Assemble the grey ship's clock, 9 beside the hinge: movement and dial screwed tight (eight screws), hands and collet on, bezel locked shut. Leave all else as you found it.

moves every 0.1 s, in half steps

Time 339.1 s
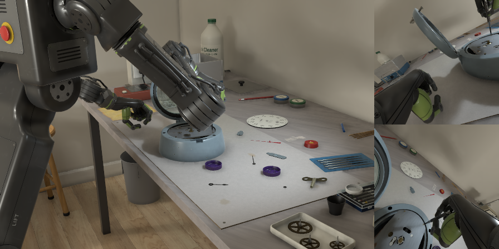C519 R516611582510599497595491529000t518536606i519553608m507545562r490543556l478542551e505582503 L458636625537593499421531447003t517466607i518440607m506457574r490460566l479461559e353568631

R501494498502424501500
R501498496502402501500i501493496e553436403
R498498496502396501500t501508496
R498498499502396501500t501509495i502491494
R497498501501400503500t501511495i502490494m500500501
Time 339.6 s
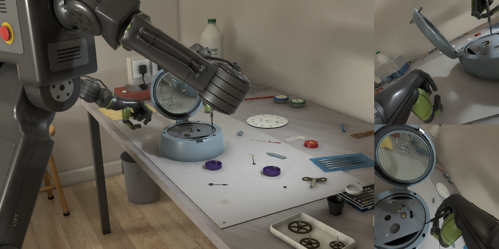C519 R516611582509599505536492593000t518536606i519553608m507545562r490543556l478542551e517567482 L458636624537593499421531447003t517466607i518440607m506457574r490460566l479461559e353568631

R497496501501410503500t502512494i503489493e537424474
R500494500503424502500t502512493i502488492
R501494498503432502500
R501496498502432501500
R500496500502432501500
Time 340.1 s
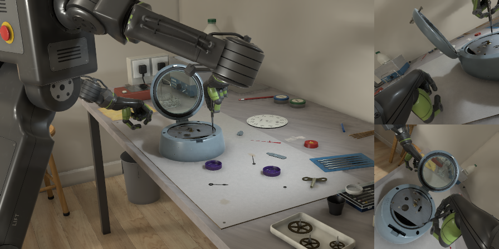C519 R516611582502600509467492594000t518536606i520553608m507545563r490543556l478542551e524553481 L458636625537593499421531447003t517466607i518440607m506457574r490460566l479461559e353568631

R498498503502432501500
R496498502502422501500
R494496501500408500500
R494496501502398501500
R497496501502396501500
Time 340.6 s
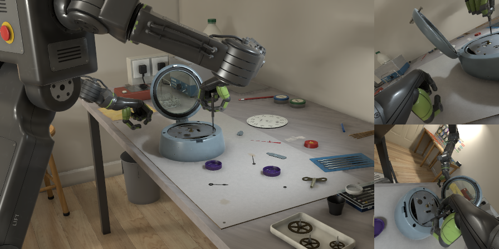C519 R515611582494599509409491540000t518536606i520553608m507545563r490543556l478542551e524556498 L458636625537593499421531447003t517466607i518440607m506457574r490460566l479461559e353568631

R496498499500396500500e492492617
R496498499498396499500
R497496498499394497500e480476616
R497496498498394499500
R499496497498422499500e479474575
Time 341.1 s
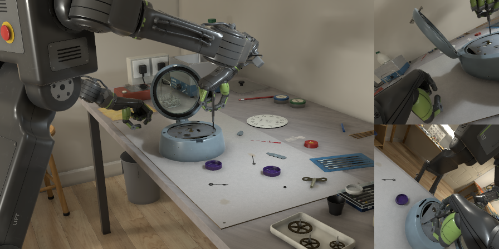C519 R515611583489599500415490449000t518536606i520553608m507545563r490543556l478542551e520553527 L458636625537593499421531447003t517466607i518440607m506457574r490460566l479461559e353568631

R499496497498466499500
R501496496499492497500
Rt501508496i501491495m500500499
Rt500505498i500494497
hold
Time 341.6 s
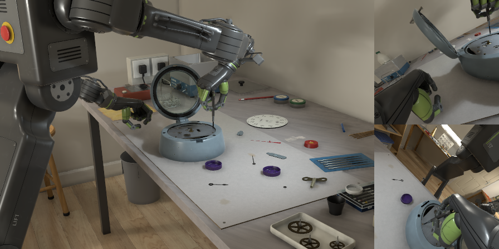C519 R515610582490599499419491442000t518536606i519553608m507545562r490543556l478542551e519550531 L458636625537593499421531447003t517466607i518440607m506457574r490460566l479461559e353568631

hold
R498502496t501506497
R499508494501500503500
R499508494
R497504498500502500500
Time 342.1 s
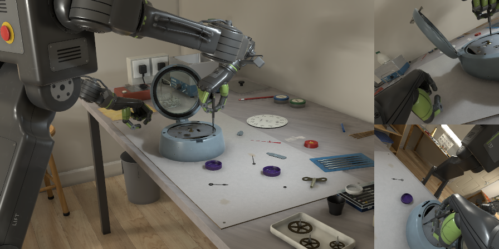C519 R515612582489599499419490443000t518536606i519553608m507545562r490543556l478542551e519551531 L458636625537593499421531447003t517466607i518440607m506457574r490460566l479461559e353568631

R498502499500512500500
R498502499500524500500e507498486
R498502499500538500500t501507496i502493495m500500501
R499500497500552500500t501509496i502492495
R499500497500570500500t501510495i502490494
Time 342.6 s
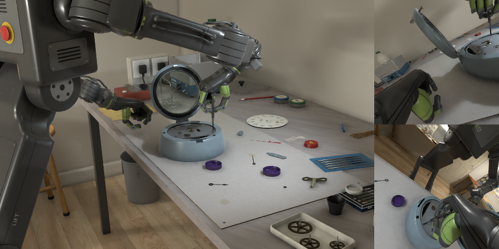C519 R515612582489599503404490473000t518536606i521553608m507545563r490543556l478542551e522552524 L458636625537593499421531447003t517466607i518440607m506457574r490460566l479461559e353568631

R501500498501580498500t501511494i501489493
R500500500501584498500t501512493i501488492
R500500500502586501500e513502408
R500500500502586501500t502512494
R501500498500586500500
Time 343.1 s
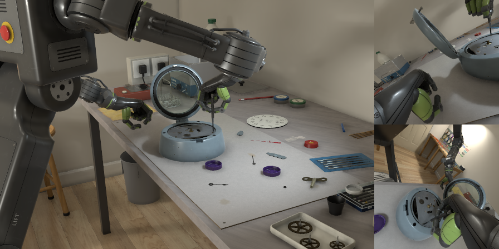C519 R515612583495599509413491549000t518536606i520553608m507545563r490543556l478542551e526553500 L458636625537593499421531447003t517466607i518440607m506457574r490460566l479461559e353568631

R501500498500586500500
R499500497501584498500
R499500497501576498500e502476446
R498500499503568499500
R498500499503564499500e494500469
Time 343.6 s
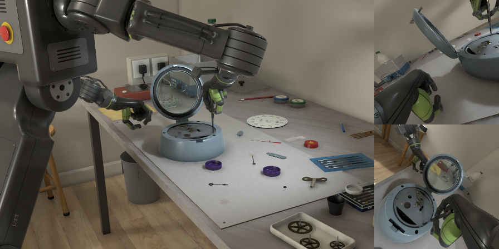C519 R516612582503599511466491594000t518536606i520553608m507545563r490543556l478542551e526549484 L458636624537593499421531447003t517466607i518440607m506457574r490460566l479461559e353568631

R497500498500562500500e483530474
R497500498500564500500e474552481
R498502499500572500500
R499502497498580499500e469564506
R501500498499586497500
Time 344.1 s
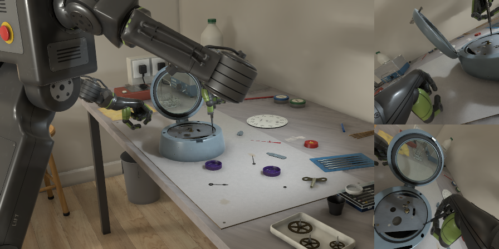C519 R516612582508599507531491595000t518536606i520553608m507545563r490543556l478542551e520560480 L458636625537593499421531447003t517466607i518440607m506457574r490460566l479461559e353568631

R501500498499586497500
R499500497499586497500
R499500497498586499500
R497500498498586499500e459558583
R497502498498586499500
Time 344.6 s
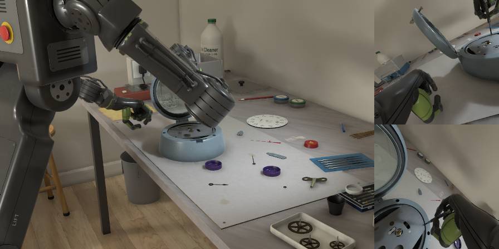C519 R517612581511599500590490543000t518536606i520553608m507545563r490543556l478542551e510578495 L458636625537593499421531447003t517466607i518440607m506457574r490460566l479461559e353568631

R497500498497560498500
R497500498497526498500
R499500497498506499500
Rt502511494i502489493
Rt502512493i502488492
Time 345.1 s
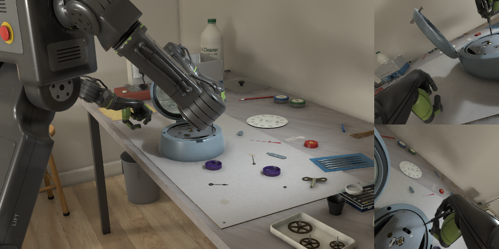C519 R516612581511599497596490525000t518536606i519553608m507545563r490543556l478542551e505582503 L458636625537593499421531447003t517466607i518440607m506457574r490460566l479461559e353568631

R499498497t502511495i502490494
R498492499t502512494i502489493
R500490500500470500500t502510495i502490494m500500499
R500494500500430500500t501506497i501494496e541460431
R501498496500406500500
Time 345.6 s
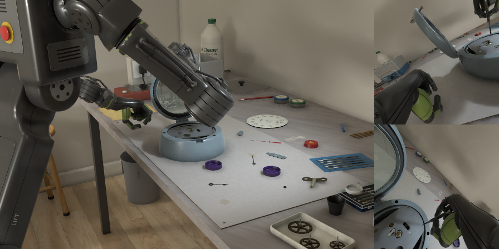C519 R517611582512599500582490556000t518536606i519553608m507545562r490543556l478542551e510578497 L458636625537593499421531447003t517466607i518440607m506457574r490460566l479461559e353568631

R499498497501398503500t501508496i501492495
R498496499501398503500t502509496i502491495
R497496501502398501500t502510495i502490494
R496496502503410502500t502511494i501489493e540416469
R499496502503426502500t501512493i500488492e539418492
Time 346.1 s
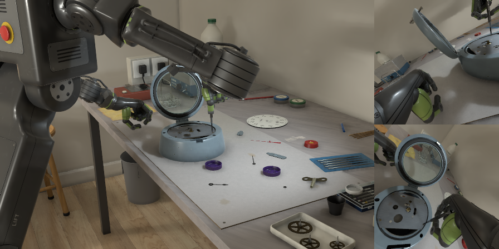C519 R516611582507599508508491599000t519536606i519553608m507545562r490543556l478542551e521558480 L458636625537593499421531447003t517466607i518440607m506457574r490460566l479461559e353568631

R501494498502436501500e532430507
R501496498502438501500e524446518
R500496500502438501500
R500496500502440501500
R497498501500436500500
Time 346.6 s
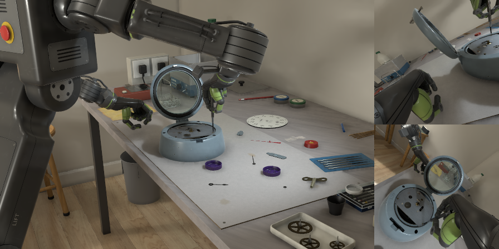C519 R516611582501599511453491588000t518536606i519553608m507545562r490543556l478542551e526547484 L458636625537593499421531447003t517466607i518440607m506457574r490460566l479461559e353568631

R496496502500422500500
R494496501502412501500
R494496501502404501500
R494498501500400500500
R496498499500398500500e490500616
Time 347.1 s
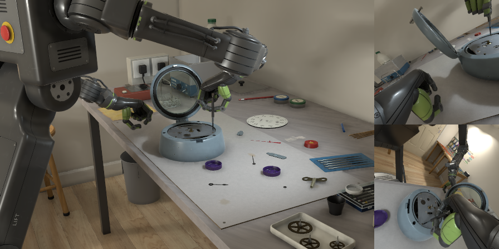C519 R515611583492599508403490522000t518536606i519553608m507545562r490543556l478542551e526552504 L458636625537593499421531447003t517466607i518440607m506457574r490460566l479461559e353568631

R495498497500400500500
R497498498498398499500
R497498498499406497500
R498494499499440497500
Rt501511494i502490493
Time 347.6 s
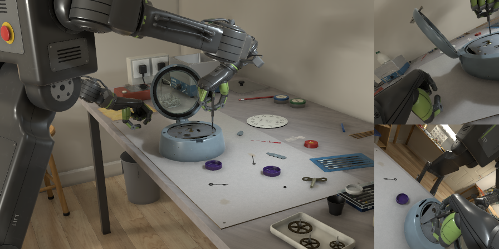C519 R514611583488599501413490451000t518536606i519553608m507545562r490543556l478542551e521551528 L458636625537593499421531447003t517466607i518440607m506457574r490460566l479461559e353568631

R501498496t501509495i502491494
R501498496498500499500t500505498i501495497
Rt500505497
hold
hold
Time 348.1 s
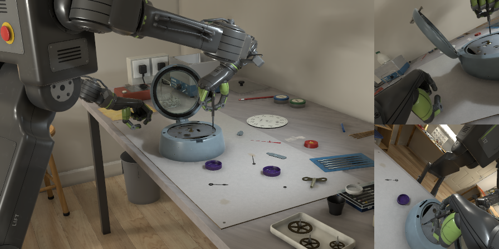C519 R515611582489599500413490451000t518536606i519553608m507545562r490543556l478542551e520550529 L458636625537593499421531447003t517466607i518440607m506457574r490460566l479461559e353568631

R498502496
R498506496499500497500
R498506496
R499504497500504500500
R499502497500522500500e506498487
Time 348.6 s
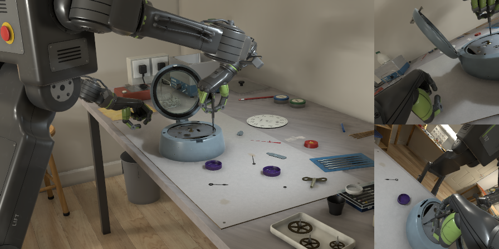C519 R515612582490599500412491454000t518536606i519553608m507545562r490543556l478542551e520551528 L458636625537593499421531447003t517466607i518440607m506457574r490460566l479461559e353568631

R498500499500542500500
R498500499500552500500t501507497i501494496
R499500497500554500500t501508497i501492496
R501500498500552500500t502509496i502491495
R500500500502552501500t502511495i502490494
